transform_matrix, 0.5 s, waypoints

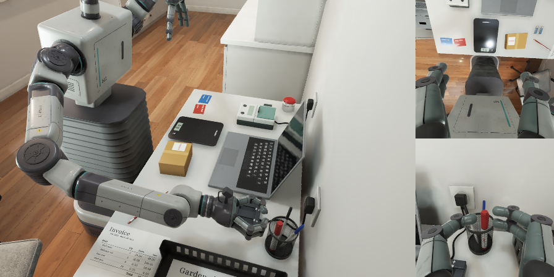R 828 -467 913, 99 10 -8, 11 -99 6, 24, tips 0 -21 130, 12 20 131, -12 20 131. L 414 12 1216, 0 0 -100, 0 -100 0, 126, tips 0 75 145, 12 -74 147, -12 -74 147. Camera 796 -931 1545, -21 74 -64, 96 27 0
right matrix: 0.071 0.110 0.991 0.828 0.069 -0.992 0.105 -0.467 0.995 0.061 -0.078 0.913; gripper: 0.024; thumb: 0.000 -0.021 0.130; index: 0.012 0.020 0.131; middle: -0.012 0.020 0.131
left matrix: 1.000 0.000 -0.002 0.414 0.000 -1.000 0.002 0.012 -0.002 -0.002 -1.000 1.216; gripper: 0.126; thumb: 0.000 0.075 0.145; index: 0.012 -0.074 0.147; middle: -0.012 -0.074 0.147

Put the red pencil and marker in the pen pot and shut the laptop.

right matrix: 0.071 0.119 0.990 0.753 0.069 -0.991 0.114 -0.474 0.995 0.060 -0.079 0.977; gripper: 0.016; thumb: 0.000 -0.018 0.128; index: 0.012 0.015 0.130; middle: -0.012 0.015 0.130
left matrix: 1.000 0.000 -0.001 0.414 0.000 -1.000 0.002 0.012 -0.001 -0.002 -1.000 1.216
